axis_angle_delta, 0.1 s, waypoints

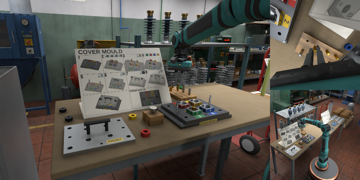R 618 -291 82, 0 -1 -100, 89 46 0, 12. Base. Camera 81 434 315, 75 -60 -30, -62 -78 1

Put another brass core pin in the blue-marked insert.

position: -6.0 2.5 1.4; rotation: 0.01 0.01 -1.00 11.8; gripper: 0.0
base: 0.0 0.0 0.0
